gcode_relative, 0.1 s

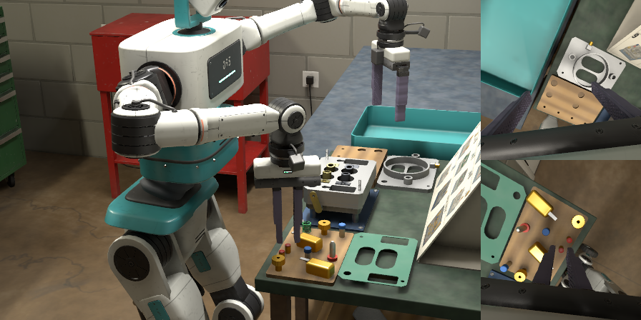R 391 -297 49, 0 -1 -100, -92 -38 0, 24. L 483 261 148, 0 0 -100, 59 -81 0, 128. Base. Camera 826 -1628 794, -34 86 -38, 93 36 -4

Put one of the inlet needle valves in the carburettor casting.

T1 G91 G1 X-0.3 Y0.2 Z0.0 A0.0 B0.0 C-0.6 S24.0
